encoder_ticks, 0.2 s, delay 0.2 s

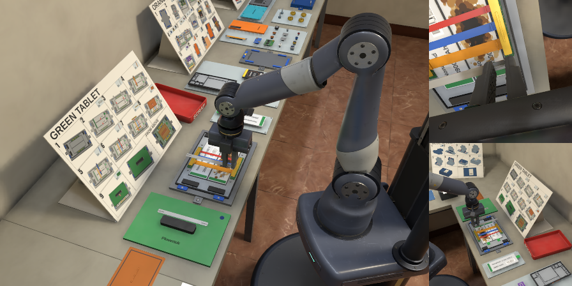R joints 29 15 106 0 59 92, 355 -164 848, -1 0 -100, -86 51 0, 15. Torso joints 359. Camera 540 626 1673, -13 -72 -68, -98 18 0
2376,2224,3256,2043,2715,3093,15,359

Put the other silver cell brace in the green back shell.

2215,2255,3220,2050,2720,3248,0,359
